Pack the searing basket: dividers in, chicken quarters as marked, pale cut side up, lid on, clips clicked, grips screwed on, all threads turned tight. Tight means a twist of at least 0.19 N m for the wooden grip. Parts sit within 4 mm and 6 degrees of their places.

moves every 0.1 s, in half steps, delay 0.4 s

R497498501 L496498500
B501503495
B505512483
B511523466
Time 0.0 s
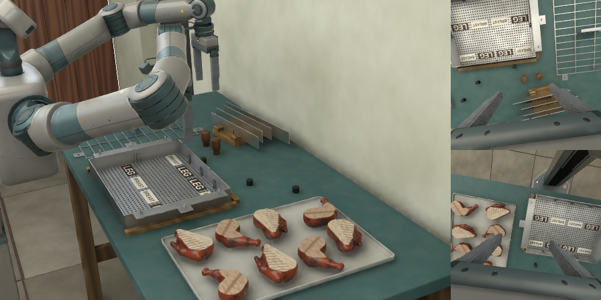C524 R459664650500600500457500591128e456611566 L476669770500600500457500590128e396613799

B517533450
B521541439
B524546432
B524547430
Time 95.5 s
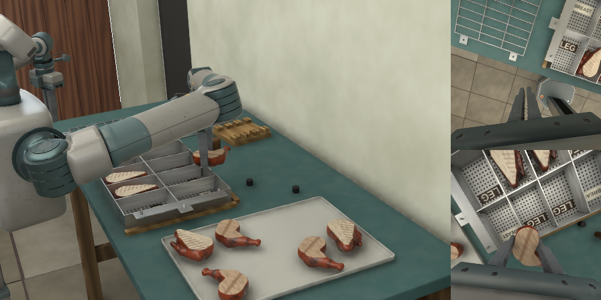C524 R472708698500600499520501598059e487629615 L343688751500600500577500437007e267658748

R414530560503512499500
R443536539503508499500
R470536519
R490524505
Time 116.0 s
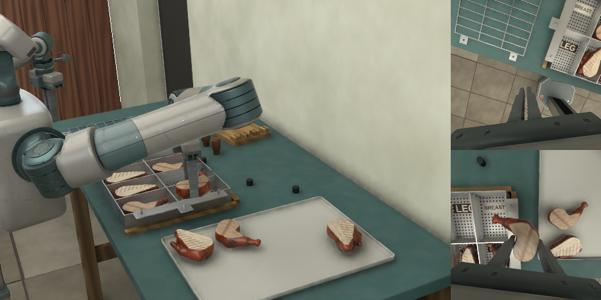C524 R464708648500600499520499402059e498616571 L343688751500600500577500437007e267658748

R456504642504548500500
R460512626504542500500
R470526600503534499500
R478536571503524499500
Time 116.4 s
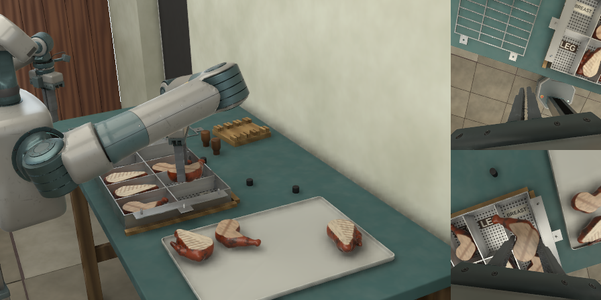C524 R455708677500600498487498401059e489616604 L343688751500600500577500437007e267658748

R489536541503514499500
R496530518
R501516503
hold
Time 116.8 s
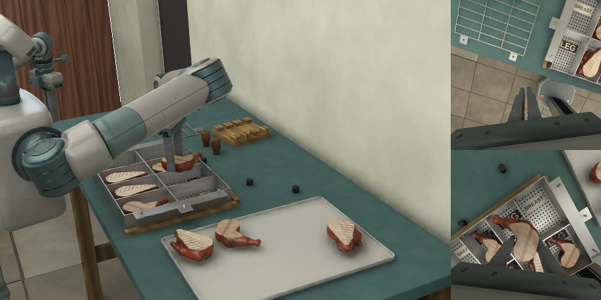C524 R450711695500600499467499406059e482618619 L343688751500600500577500437007e267658748

hold
hold
hold
hold
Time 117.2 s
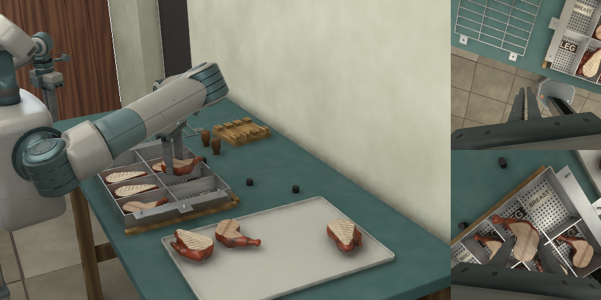C524 R449716699500600500463500407059e480622624 L343688751500600500577500437007e267658748

hold
hold
R500496496
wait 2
R499510497
R499526497
R499542497
R501548496
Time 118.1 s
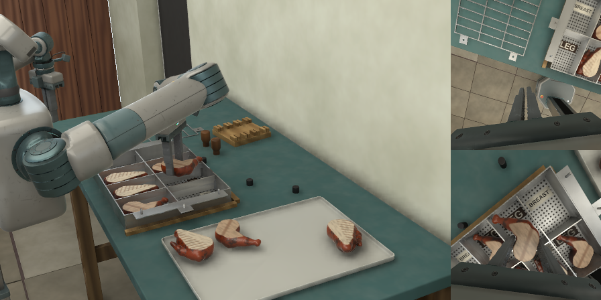C524 R449716699500600500463500407059e480622624 L343688751500600500577500437007e267658748

R501550496
R500548496
R499540497
R499530497
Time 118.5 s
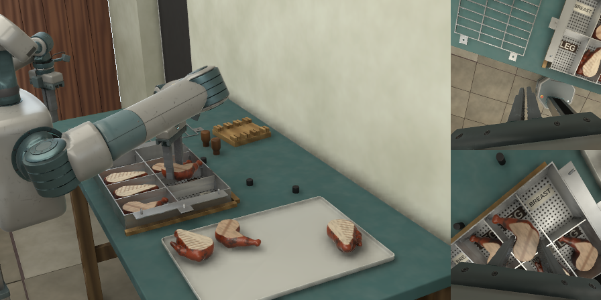C524 R449722699500600500463500407059e480626625 L343688751500600500577500437007e267658748

R499516497
hold
hold
hold
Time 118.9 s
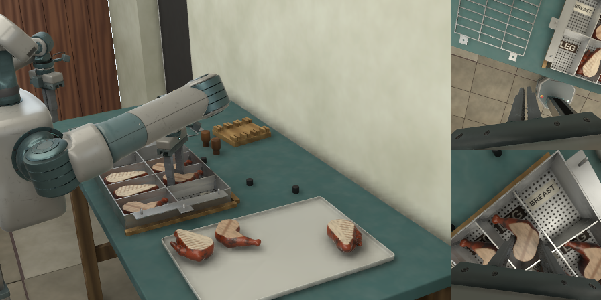C524 R449729699500600500463500407059e480630626 L343688751500600500577500437007e267658748

R501498498500500500512
hold
hold
hold
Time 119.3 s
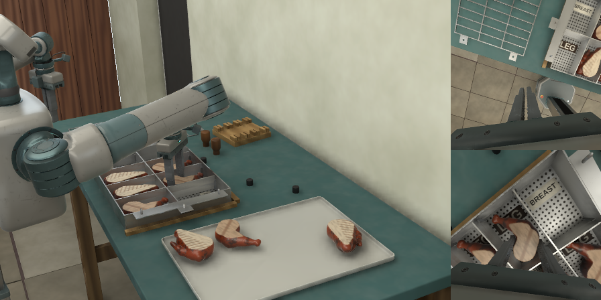C524 R449731699500600500463500407059e480631626 L343688751500600500577500437007e267658748

R500496496
R500480496
R500456496
R499424497
R505402493
R533406468500508500500
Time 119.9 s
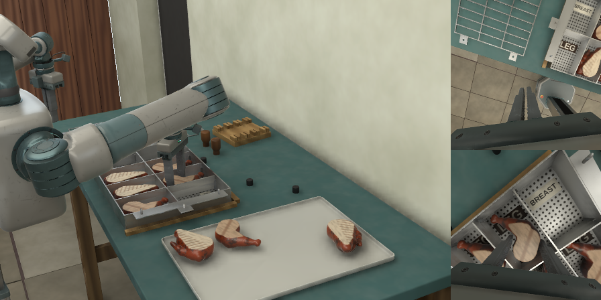C524 R449731699500600500463500407071e480631626 L343688751500600500577500437007e267658748

R570424438500518500500
R603452410500528500500
R622474396499534502500e556478384
R627490391499536502500
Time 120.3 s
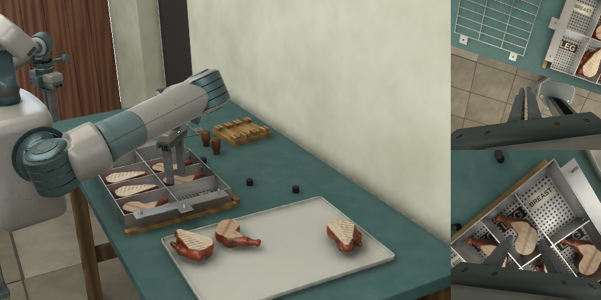C524 R449718699501600500463500407071e481623623 L343688751500600500577500437007e267658748

R627496391500536500500
R625498393500536500500
R625498393498534499500
R625498393498534499500
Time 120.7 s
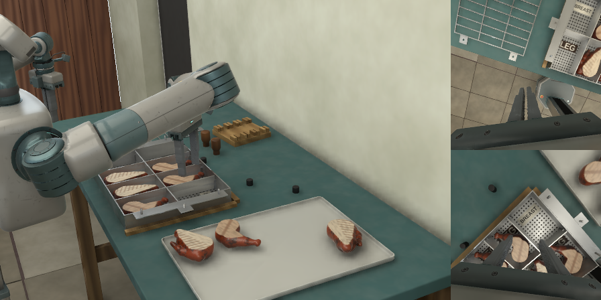C524 R464710687500600500451500413071e488618608 L343688751500600500577500437007e267658749

R625498393498534499500
R625498393500536500500e515506401
R625500393500536500500
R625498393501534498500
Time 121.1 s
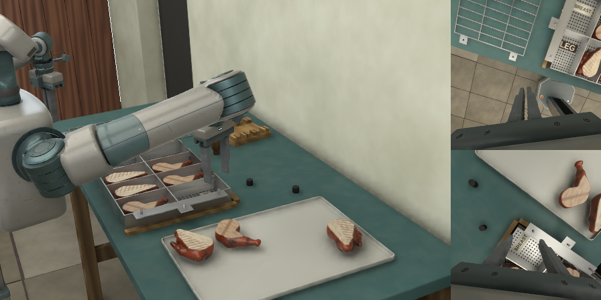C524 R488710667500600500432500427071e497618583 L343688751500600500577500437007e267658748

R625498393499534497500
R627498393499534497500
R627500393498536499500
R625500393500534500500
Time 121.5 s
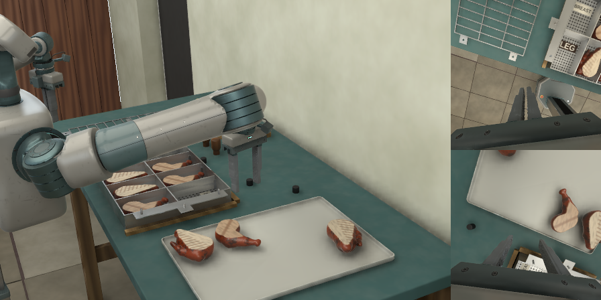C524 R507710651499600500420499440071e499619569 L343688751500600500577500437007e267658748

R624500394500534500500e500516460
R625498393499534497500
R624498394499534497500
R618502401499532497500
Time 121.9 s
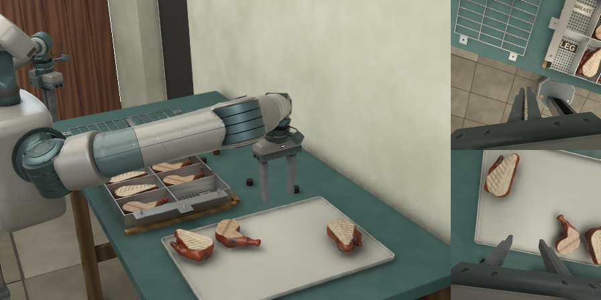C524 R529710633500600500409500458071e500622555 L343688751500600500577500437007e267658748

R606506409501530498500
R587514426499526497500
R569520440499520497500
R542526462499512497500
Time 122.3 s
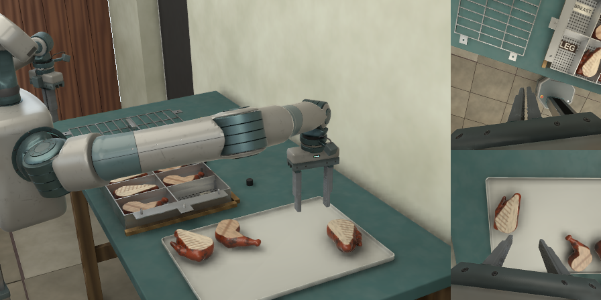C524 R553710613499600500402499480071e500626548 L343688751500600500577500437007e266658748

R522524480
R507516492
hold
hold
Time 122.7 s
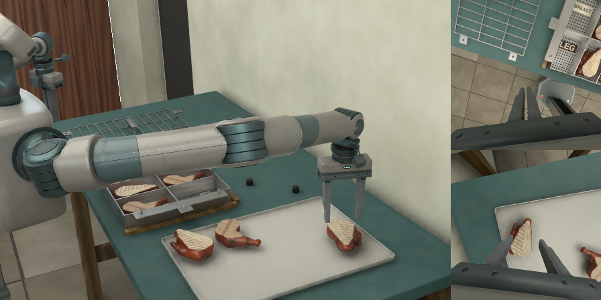C524 R568713601499600500400499494071e501631550 L343688751500600500577500437007e266658748

hold
hold
R499512497500502500512
R500526496
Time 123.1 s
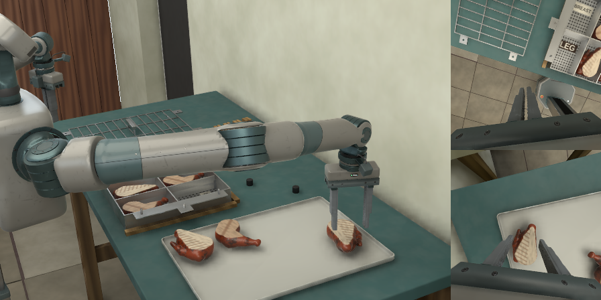C524 R570716599500600500400500496071e501633550 L343688751500600500577500437007e266658748

R500544494
R500554494
R500556496
R499554497
R498540499
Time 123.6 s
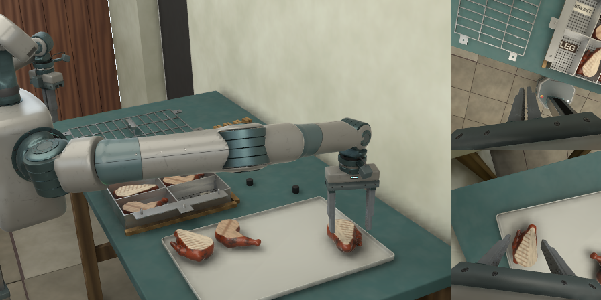C524 R570718599500600500400500496083e501634550 L343688751500600500577500437007e266658748

R498528499
R498514499
hold
hold
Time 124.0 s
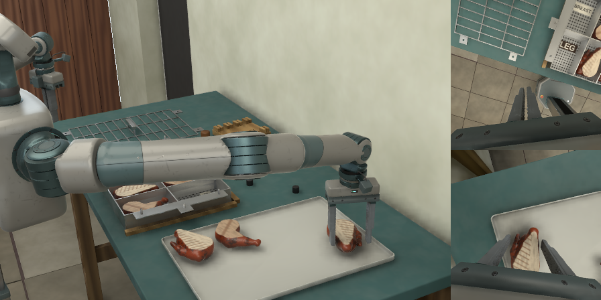C524 R570728598500600500400500496083e502639551 L343688751500600500577500437007e266658748

hold
hold
hold
R499498497500500500474
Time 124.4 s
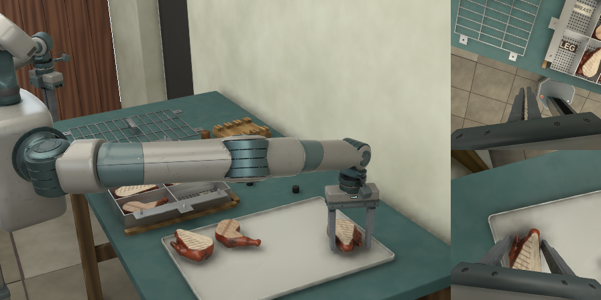C524 R570731599500600500400500496083e502641552 L343688751500600500577500437007e266658748

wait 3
R496488499
R496470499
R499438497
R499408497
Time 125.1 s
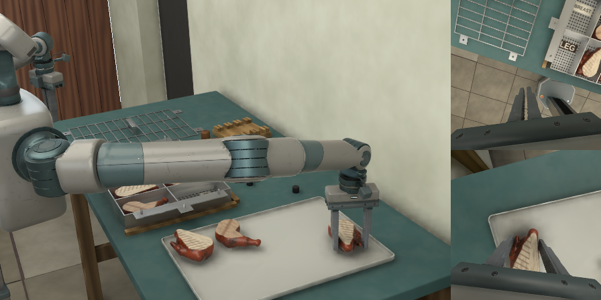C524 R570731598500600500400500496067e502641552 L343688751500600500577500437007e266658748

R481392512502490501500
R449398539502474501500e492438488
R416422567500454500500e491442490
R390452591499440502500e491452501
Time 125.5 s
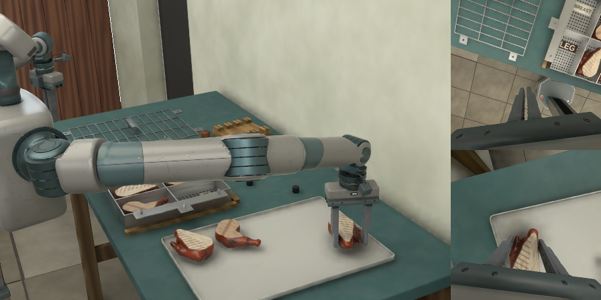C524 R570727598500600499400500496066e502639551 L343688751500600500577500437007e266658748

R375476603499432502500
R371490606501428503500
R371498606501428503500
R371498606501428503500
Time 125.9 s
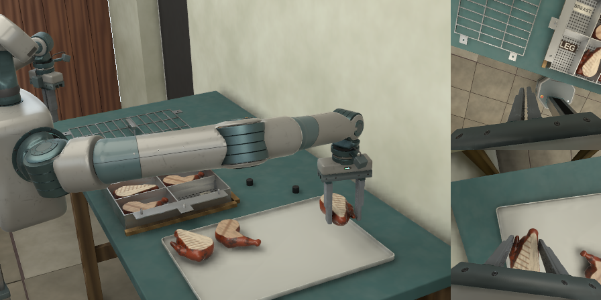C524 R564711604501600500401501484066e500629548 L343688750500600500577500437007e266658748

R371498606501428503500
R369498605502428501500e501486566
R370498603502430501500
R372498604502430501500
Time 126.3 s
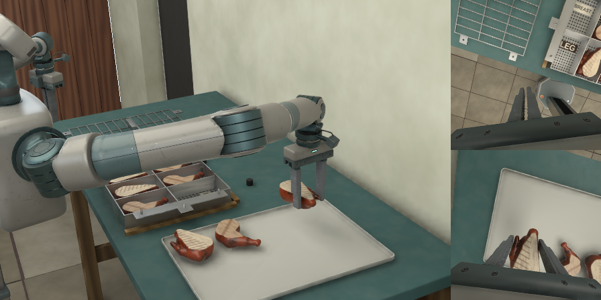C524 R540708624500600499419500442066e500623552 L343688751500600500577500437007e266658748

R372500604501430503500
R372500604499428502500
R372498604499428502500
R375496603502430501500e483496611
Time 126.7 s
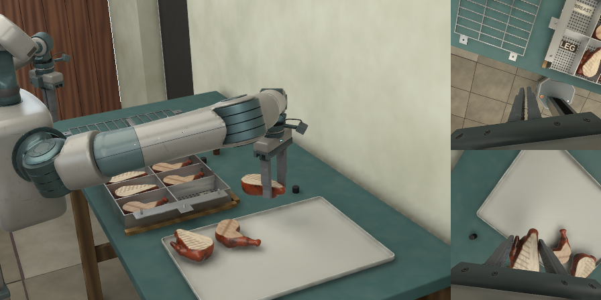C524 R521708640501600500446500416066e500621560 L343688751500600500577500437007e266658748

R378500600502432501500e479500609
R385506592501436503500e475506608
R401518578501446503500
R423532559501458503500
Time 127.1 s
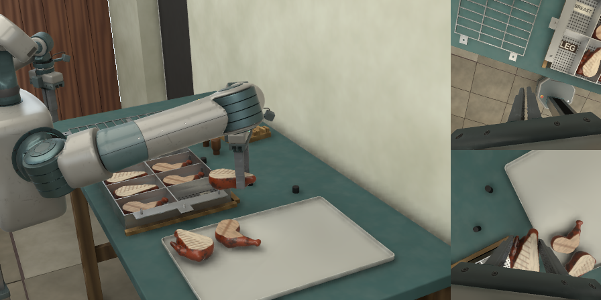C524 R500708658501600499485499401066e499620576 L343688751500600500577500437007e267658748

R449538539502472501500
R474536518
R489524507
hold
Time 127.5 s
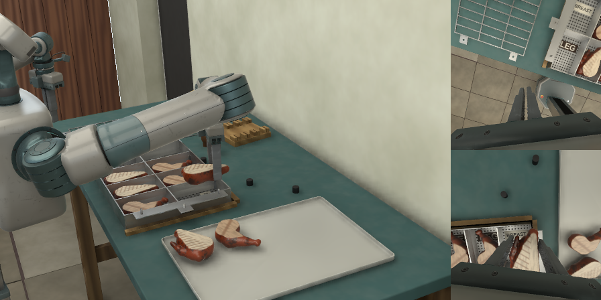C524 R480709675500600499523499403066e495621594 L343688751500600500577500437007e267658748

R499502497
hold
hold
R500512496
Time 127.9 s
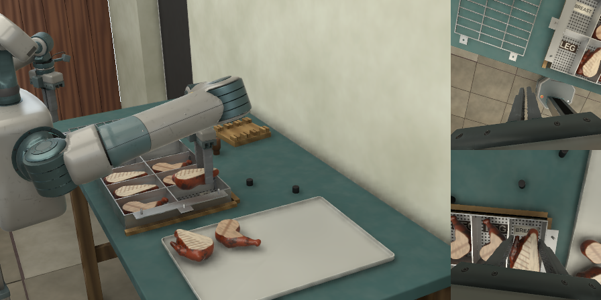C524 R473715680500600500535500406066e493625601 L343688751500600500577500437007e267658748

R501526496
R501542496
R501546498
R499550497
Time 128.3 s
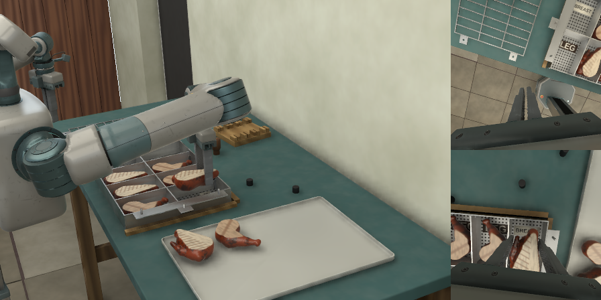C524 R473716681500600500535500406066e493625601 L343688751500600500577500437007e267658748

R497550497
R499542497
R499530497
R500516496
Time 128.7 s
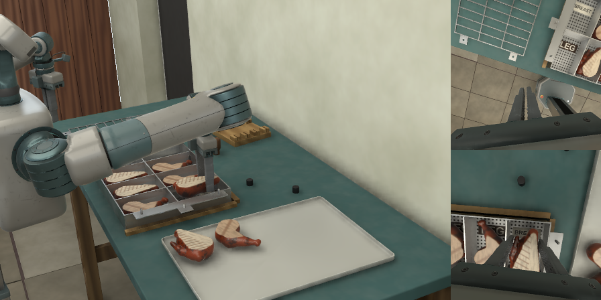C524 R474724680500600500535500406066e494630602 L343688751500600500577500437007e267658748

hold
hold
R499498497
hold
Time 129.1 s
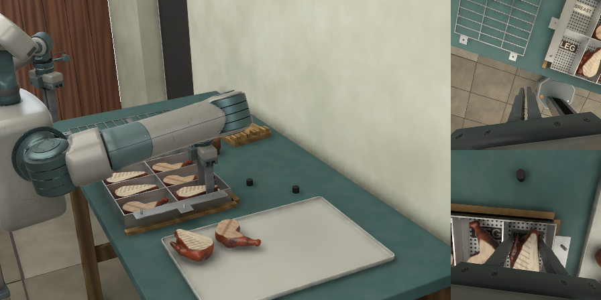C524 R473730681500600500535500406066e494634603 L343688751500600500577500437007e267658748

hold
R499498497500500500512 L519498490500504500540
R499496497 L542498479500510500540
R500480496 L583496465500522500540
R501458496 L619496450500530500537
R501426496 L646496441500536500500
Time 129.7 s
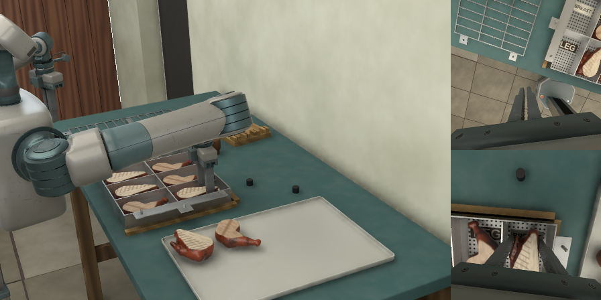C524 R473731680500600500535500406066e494634603 L343688751500600500577500437007e267658748

R503402492e495438485 L654498435500538500500
R519398465 L656498430501540498500
R541406430 L652498422499540497500
R564426396 L650496412499542497500
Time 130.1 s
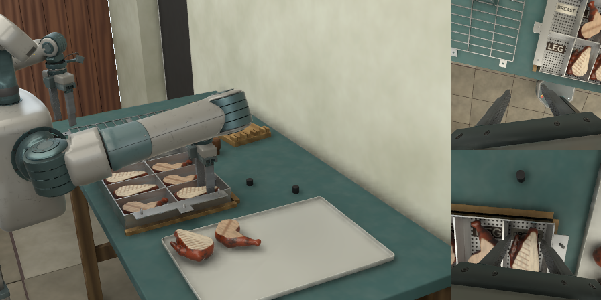C524 R474725680500600500535500406078e494631602 L361688744499600501567501426083e281643758

R578442375 L646496400499544497500
R584458365 L636498390499544497500
R585464363e516490359 L627498381499544497500e690446489
R583466362e506492362 L614498371499544497500e687450473
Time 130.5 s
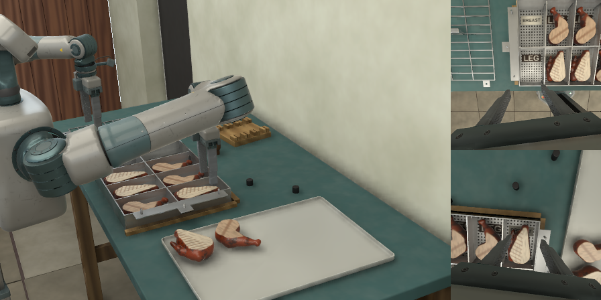C524 R478711674500600500535500406078e495622595 L383688734499600501550501414083e303630766

R582464364e499494365 L604496363499546497500e685454460
R583466362e493502368 L590498354499546497500e680462445
R584466365e487506374 L582496347499546497500e676468433
R585468363e482508380 L575498342499544497500e670474420
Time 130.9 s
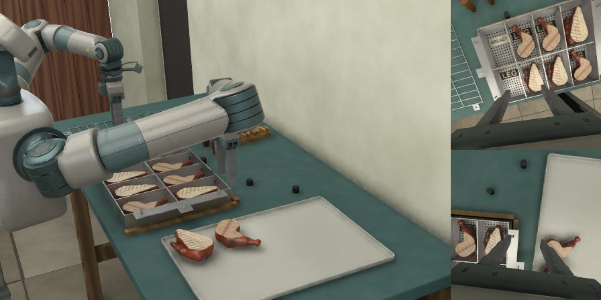C524 R492703652500600500535500406078e499619571 L406688716499600501526501404083e335618767

R584466365e478510387 L573498342499544497500e666480408
R584466365e475512395 L571498343498544499500e656486400
R583466368e473514405 L569498342498544499500e647492390
R577468377e475514418 L566498343496544499500e635498383
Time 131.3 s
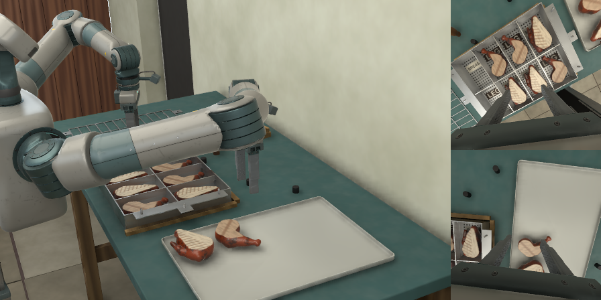C524 R509697626500600500535500406078e497619542 L423688688499600501497501400083e374609755

R569470387e476510433 L566498343497544497500
R559474404 L568498346499544497500
R545480423 L567498348499544497500
R533484446 L567500348498542499500
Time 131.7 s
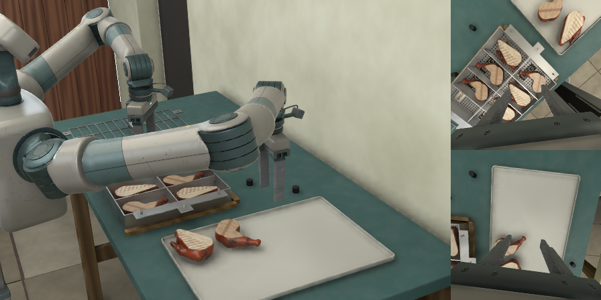C524 R523692603500600501535501406078e492621523 L436688661499600501471501404083e400606736

R519488466 L565508351498542499500
R508492484 L558532366499538497500
L550560388499532497500
L534588419499524497500
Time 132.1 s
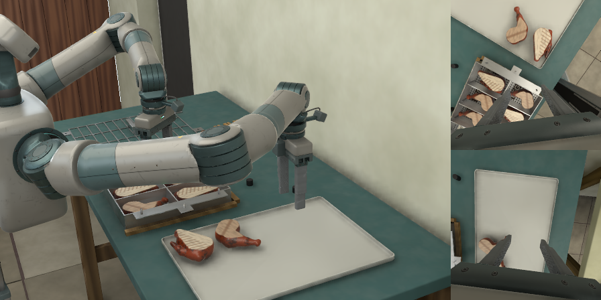C524 R532689590500600500535501406078e489622516 L446688638500600501450501413083e415607719

L523602449499516497500
L512602473
L506590489499504497500
L501566496
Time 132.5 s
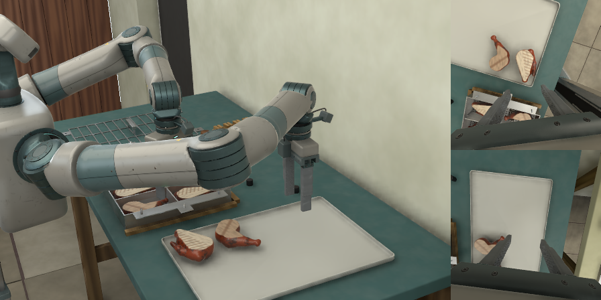C524 R534688586500600500535500406078e488623514 L456694616499600501433500426083e428613697

L498544499
L498524499
hold
L497502501
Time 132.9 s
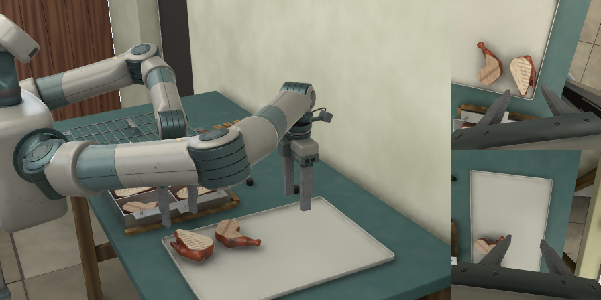C524 R534688586500600500535500406078e488622514 L459711610500600501428500430083e434624689

hold
hold
hold
hold
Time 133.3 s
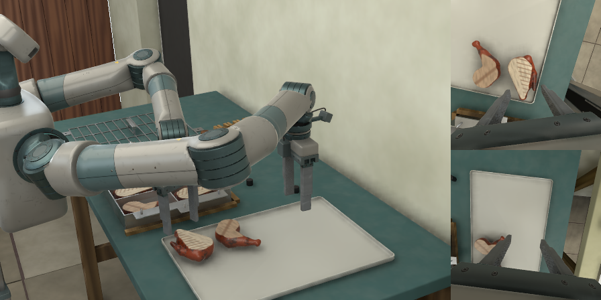C524 R534688586500600500535500406078e488622514 L459716610500600500428500430083e435628689

R495498502 L497498503
R494496504
hold
L495498502
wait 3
